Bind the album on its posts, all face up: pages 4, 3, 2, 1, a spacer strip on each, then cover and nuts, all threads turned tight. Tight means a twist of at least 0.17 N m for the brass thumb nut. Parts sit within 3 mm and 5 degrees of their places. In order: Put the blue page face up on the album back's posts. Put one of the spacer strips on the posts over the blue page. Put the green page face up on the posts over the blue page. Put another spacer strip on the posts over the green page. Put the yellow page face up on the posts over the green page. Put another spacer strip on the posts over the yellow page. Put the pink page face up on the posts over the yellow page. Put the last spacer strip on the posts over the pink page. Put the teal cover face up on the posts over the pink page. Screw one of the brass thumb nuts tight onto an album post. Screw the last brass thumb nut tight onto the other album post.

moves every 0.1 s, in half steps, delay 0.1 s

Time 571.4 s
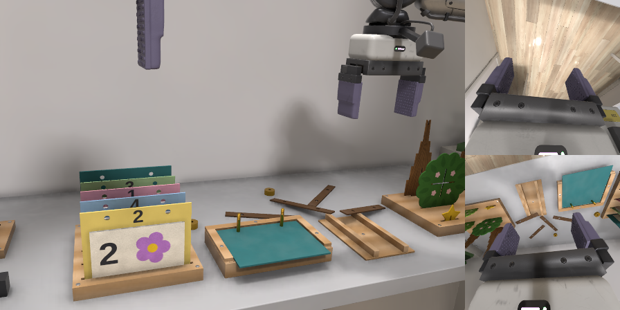C517 R556529401500600500406500466094e631494373 L473508321500600500594500534094e473465239

hold
B502500504
B508500513
B516500527
B524499540
B530498552
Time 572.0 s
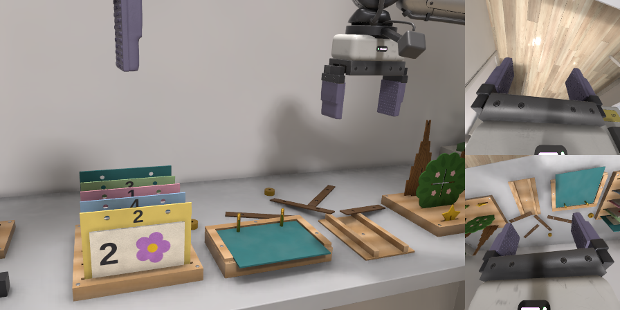C517 R544529402500600500409500459094e621494380 L467508316500600500591500540094e473466235

B535497561
B539495569
B542493574
B542491577
B541488578
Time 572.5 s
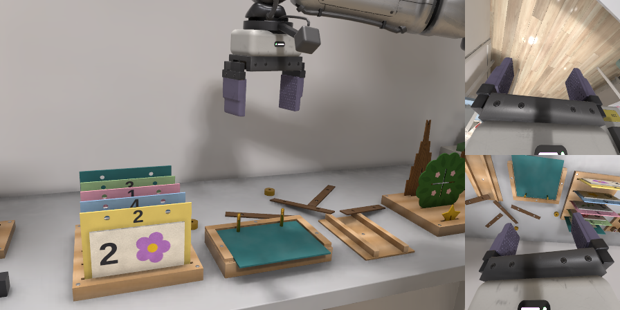C517 R504529400500600500422500438094e585494397 L451508297500600500578500562094e478466219

B538487575
B534486570
B528486562
B523487553
B517490541
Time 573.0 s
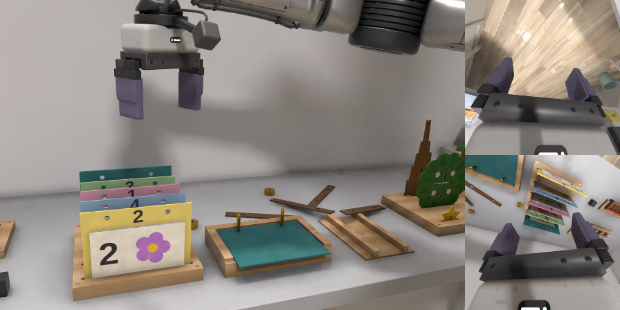C517 R473529388500600500440500420094e552494405 L447508275500600500561500580094e492466207

B511493529
B506496516
hold
hold
hold
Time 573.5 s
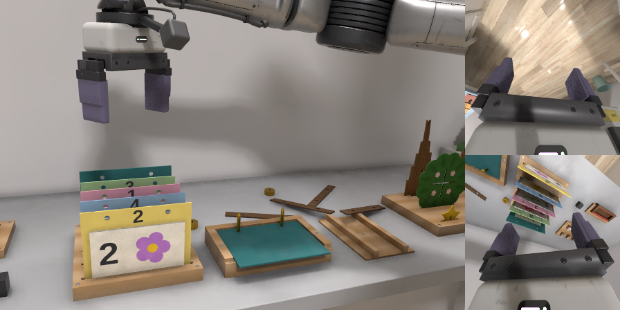C517 R467529384500600500444500417094e545494406 L448508270500600500556500583094e496465204

hold
hold
R500504500500512500460 L504510501509498501460
R500510500500526500460 L512522501519498501460
R502518501500542500460 L520538502532496501460
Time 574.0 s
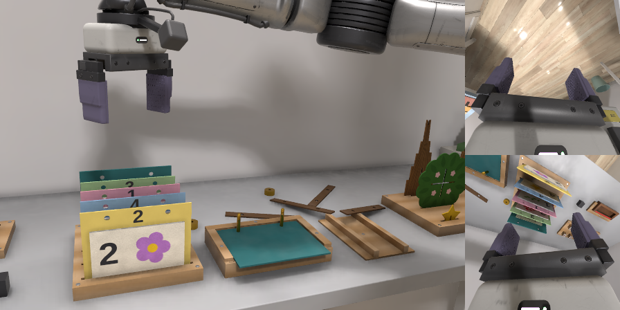C517 R467530384500600500437500422094e545494406 L449510270499600506555495583094e497470201

R502522501500552500500 L524548507542494500500
R502522501500558500460 L528560520553492501460
R502522501500560500460 L529566531560492501460
R502524501500562500460 L530570544564492499460
R500526503500562500462 L529568553564490497460
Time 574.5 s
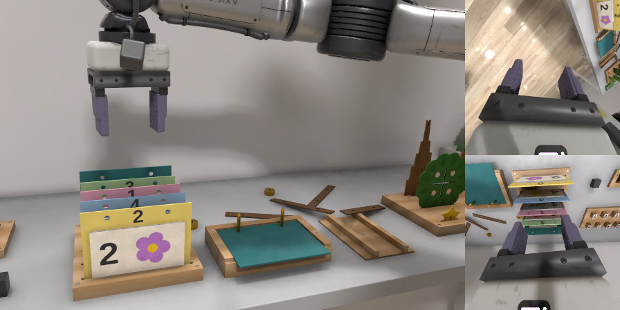C517 R467536384500600500406500465053e545497407 L456526277497585552550456575056e503508188

R499524502500560500500 L525566562565490495460e541648497
R502522501500560500500 L524564573563490494500e540628509
R502522501500562500500 L525560592562490493500
R500524503500562500500 L528556611561490494500
R499524502500560500500 L533548622554490497500
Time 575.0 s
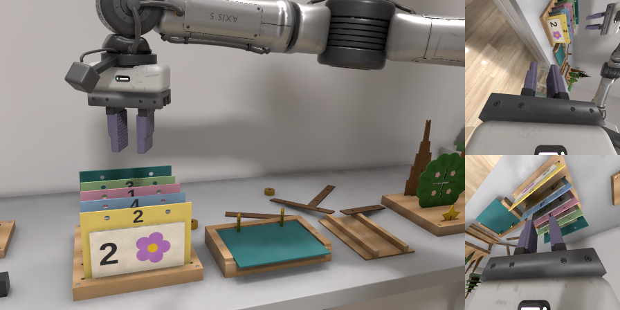C517 R467542385500600500402500521024e545501408 L463543299494543590540419542016e511542192

R500522500500560500500 L540542627547488499500e514622577
R502524501500562500500 L548536628543488501500e524626593
R502524501500562500500 L556536628542488503500e539628607
R500524503500560500500 L564532624540488506500e559624616
R500524503500560500500 L569530621539488508500e578616625
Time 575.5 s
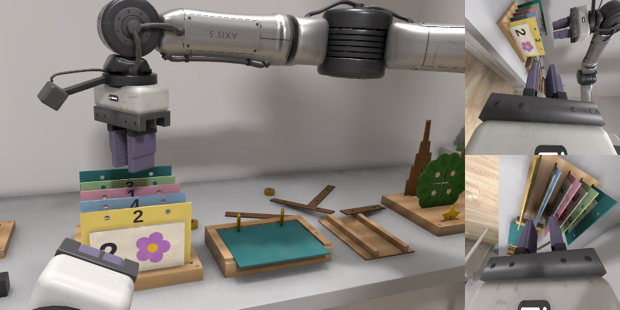C517 R467548385500600500428500570024e545504408 L477552332484503599539408510016e520576218

R502522501500558500500 L574530617539488508500e585594622
R502522501500554500500 L576528614536488508500
R500516500502542501500 L575522601531492505500
R500510500502530501500 L572514588527498500500
R498504499499514502500 L566510572526504494500
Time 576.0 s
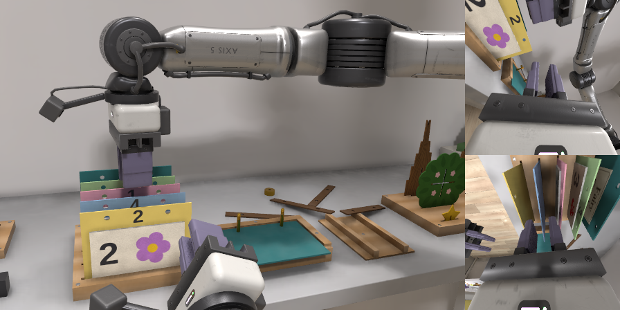C517 R468553385500600501464500593024e546507408 L497558361476472593543411484016e535592243

L564508558525508489500
R497498500500500500500 L565510547529508484500
R500500500 L567510541532508479500
L561508531532506479500
L549508521531504481500
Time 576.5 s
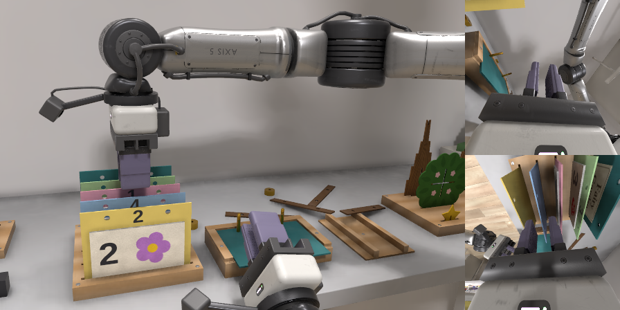C517 R468554385500600500466500594024e546507408 L514560373475451584528414457016e525590253

L533506512523504485500
L521504505515502489500
L509502501
hold
L500500500500502500500
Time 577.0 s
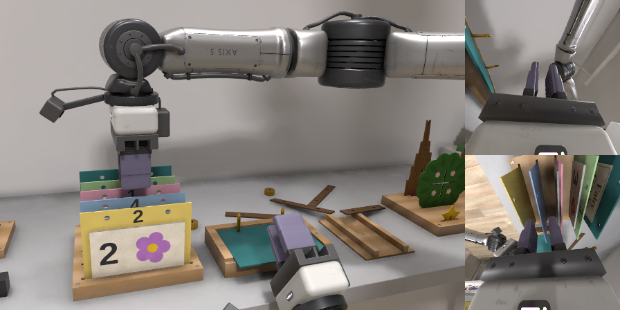C517 R468554385500600500466500594024e546507408 L519561375472443577520418446016e527591257

hold
hold
hold
hold
hold
R501512498
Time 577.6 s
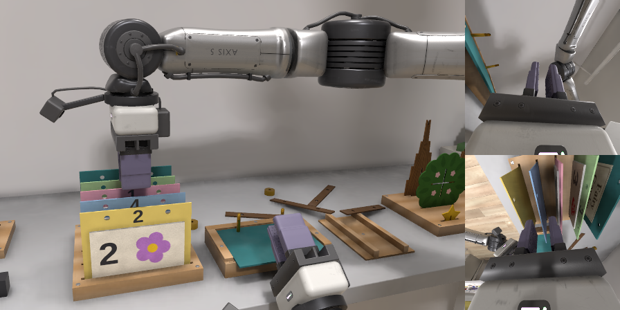C517 R468554385500600500466500594024e546507408 L519561375473443577519418446016e526591257

R502526497
R504534498
R503532500
R500528500
R500524500
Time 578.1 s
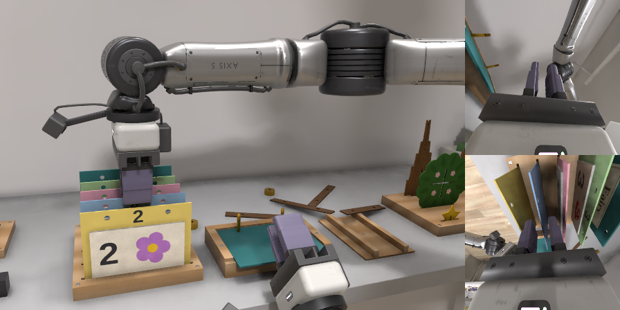C517 R468560385500600500466500594024e546511408 L519561375473443577519418446016e526591257

R500516500
hold
hold
hold
R500500500500500500476
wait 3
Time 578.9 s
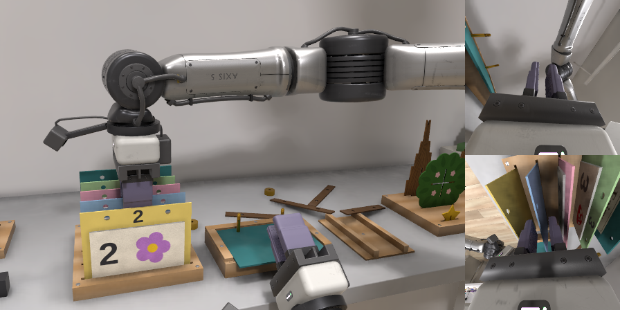C517 R468563385500600500466500594024e546512408 L519561375473443577519418446016e526591257

hold
hold
hold
hold
R501488496 L501500498
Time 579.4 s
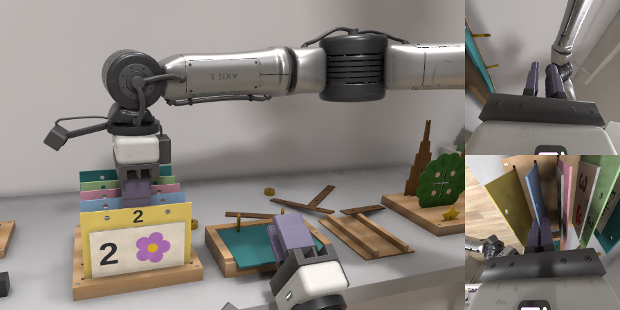C517 R468563385500600501466499594002e546512408 L519561375473443577519418446016e526591257

R501466496497500500500
R500440497
R501420498
R502406501
R503396502498498499500
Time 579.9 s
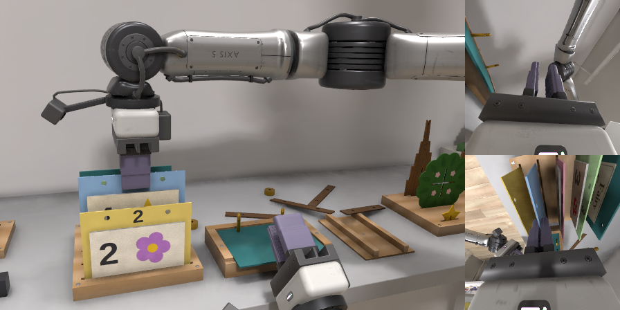C517 R468549385500600500467500594001e546504409 L519561374473443577519418446016e526591257

R516408509489500495500
R535436520477500491500
R551470529469500488500
R557494531465500487500
R556506528463500486500
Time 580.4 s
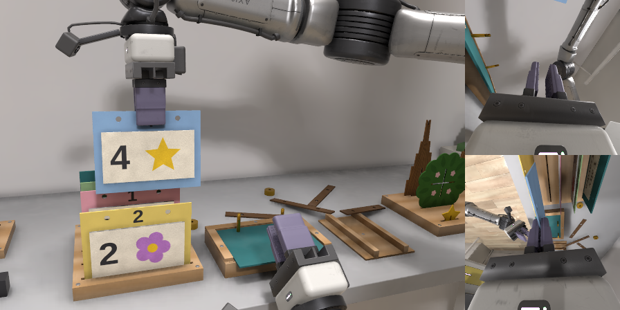C517 R476532389506598483467518593001e553500418 L519561375473443577519418446016e526591257

R555508530462500485500
R557508531463500486500
R556508532463500486500
R556508532463500486500
R554506531463500486500e543522536
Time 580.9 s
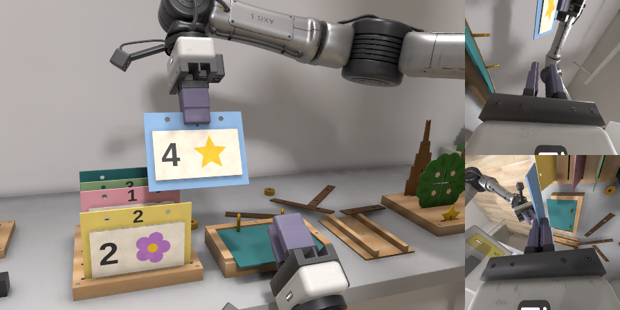C517 R491534397517585451471552580001e564510430 L519561375473443577519418446016e526591257

R557506531463500486500e542520535 L495490511
R556504532463500486500 L489474529
R549504531467500488500 L482458549501498498500
R542502527473498490500 L479450561
R529502518480498493500e522506514 L480452559500500500500
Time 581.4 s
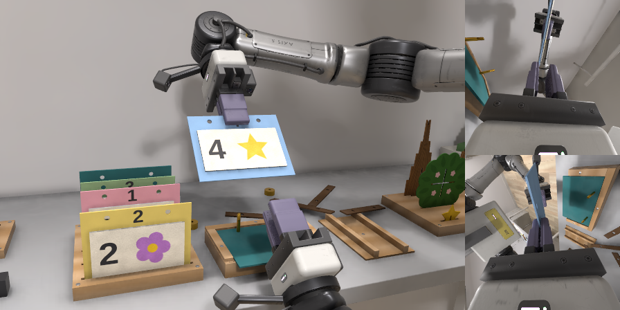C517 R505535405526563426479578559001e575517437 L517554382472443577519418446016e527591267

R514502508491500496500e511498508 L482460549
L485470538
L488476531
L492482521
L495492511
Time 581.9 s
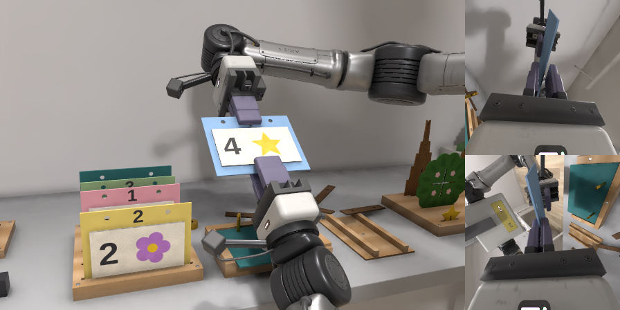C517 R508536407528557423480582554001e577517438 L513545393472443577520418446016e526589278

hold
hold
hold
hold
L500500500500500500484
hold
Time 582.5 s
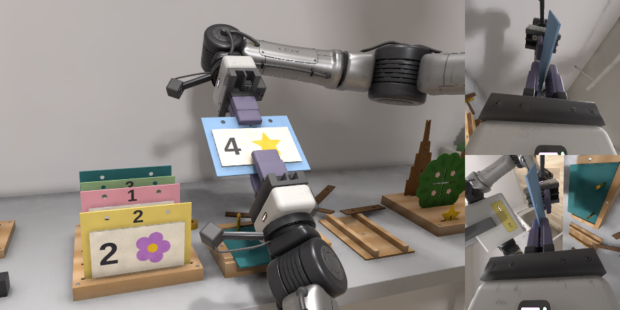C517 R508536407528557423480582554001e577517438 L512545394472443577519418446016e526589279

hold
hold
hold
hold
hold
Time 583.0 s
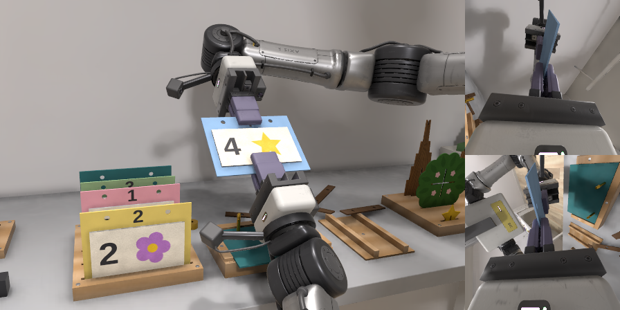C517 R508536407527557423481582554001e577517438 L512545394472442577520418446004e526589279

hold
R500498500500500500540
R499498502500500500540
R499498502500500500540
R499498502500500500540
R500498500500500500540
R499498502500500500538
R493486520
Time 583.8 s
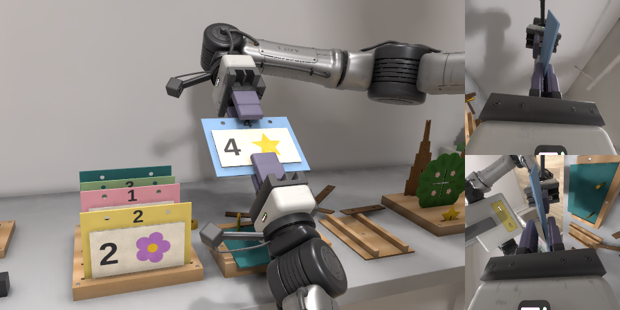C517 R508535407528557423480582554030e576517438 L512545394472443577519418446004e526589279

R486476537502500501500e491464496
R490490535511504513500e506466509
R498510520518506520500e526482519
R503516507514504515500 L503500500e522508504
Le546516508
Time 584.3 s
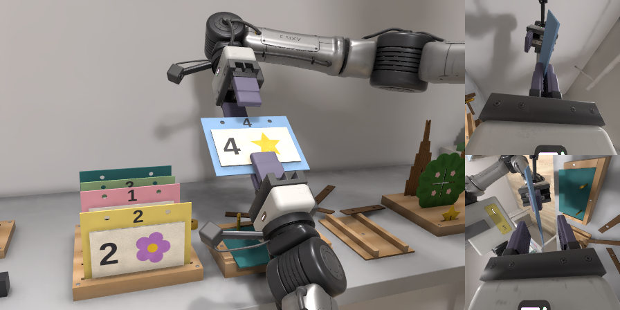C517 R506534413519566428474575561050e578511440 L512545394472443577519418446004e528590279

Le555516510
Le549512511
Le545510510
Le540508509
Le536506508
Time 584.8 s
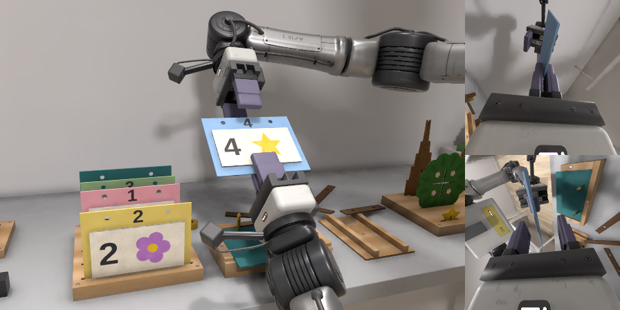C517 R506534413519567428474574562050e578511440 L512545394472443577520418446004e541593281

Le533504509
Le530502509
Le527502510
R503506500505502503500 L503504500497500498500
R504520498515506513500 L505510496486500495500
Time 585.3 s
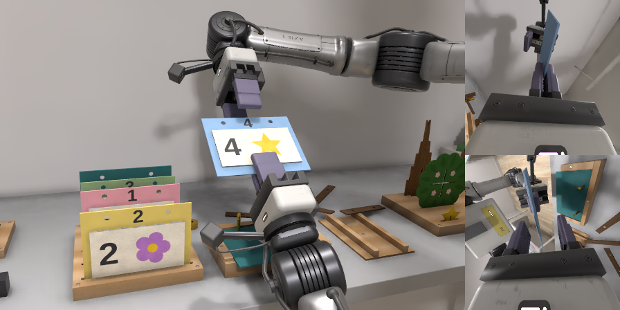C517 R506535413518568429474573563050e579511440 L513545394472444578519417447004e548594283

R507532497521508522500 L512516494479500492500
R508536499526508526500 L516522492473500490500
R508536499526508526500 L517526493468500489500
R506534499526508526500 L516526492467500488500e551502494
R504534498526508526500e543516516 L516524492468500487500e550500499
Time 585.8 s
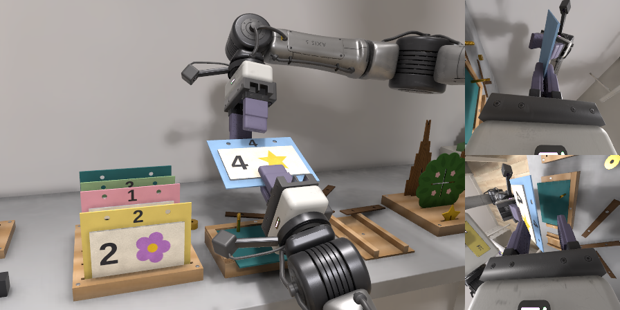C517 R508544413497584445465550579050e590513446 L516551392468468589511405470004e560595280

R506534499526508526500 L517526490468500487500
R507534497525508527500 L519526491468500489500
R507532500525508527500 L517526490468500489500e530498502
R507534500526510526500 L517528490469500488500e514500498
R506532499526510526500 L515536489469500488500e501500491
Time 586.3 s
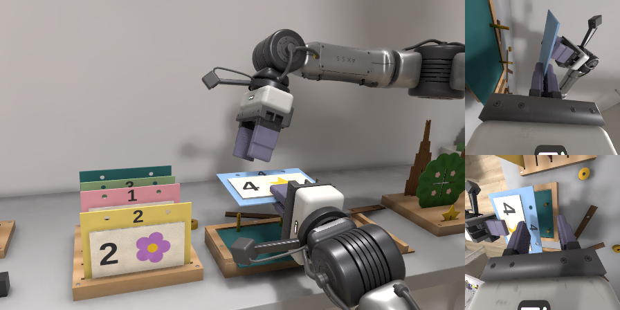C517 R510553412472590468463521591050e601516449 L521558389466499594500400499004e569595280

R505528496524508525500 L513540489473500490500e497502488
R504524498519506521500 L509542494482500494500e498502486
R503518500514504515500 L504536498
R502508501507502507500 L500520500
hold
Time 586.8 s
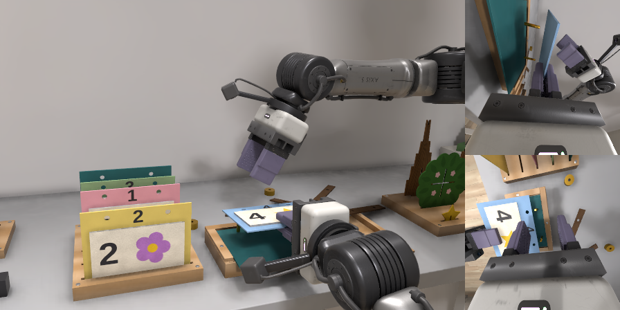C517 R511558412456588484466500594050e607518450 L523567388466513593496401512004e569595277

hold
R500500500500500500500
hold
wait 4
L500500503
L498500506
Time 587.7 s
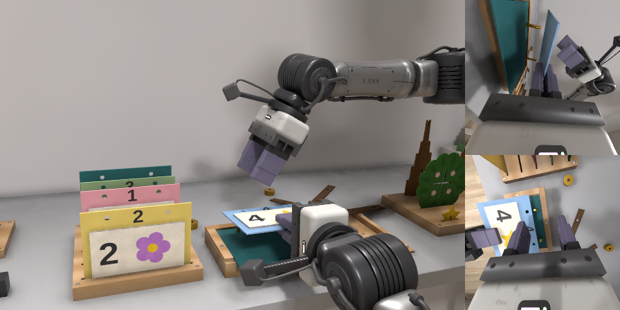C517 R511558412456588484466500594050e607518450 L523567388466513593496401512004e569595277

L496502509
L495502511
L495502511
L496500509
L496502509
